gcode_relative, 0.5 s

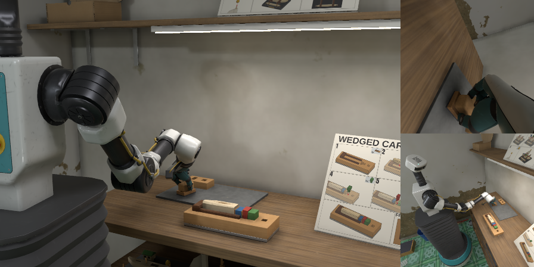R 689 -127 843, 49 -21 -85, 39 92 0, 13, tips 15 27 124, 15 66 125, 7 44 69, -10 40 62, -21 39 55. Base. Camera -807 -702 1374, 92 32 -21, 32 -95 -2

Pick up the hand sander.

G91 G1 X-0.2 Y0.5 Z27.6 A0.0 B0.0 C0.0 S0.0
M100 (thumb) 0.1 -0.6 0.9
M100 (middle) 0.1 0.1 -4.5
M100 (ring) 0.2 0.7 -4.1
M100 (little) -0.6 1.1 -2.6
